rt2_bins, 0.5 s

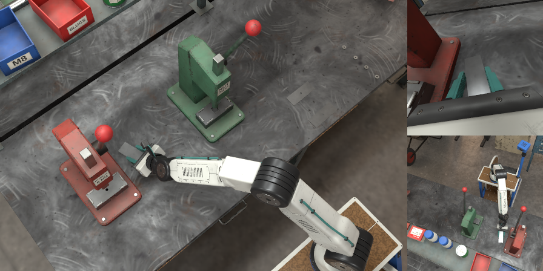R 977 291 37, 78 19 -60, 25 -97 3, 44. Camera 336 521 1694, 30 -26 -92, -64 -77 1

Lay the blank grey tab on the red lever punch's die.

0 125 128 152 124 149 196 175
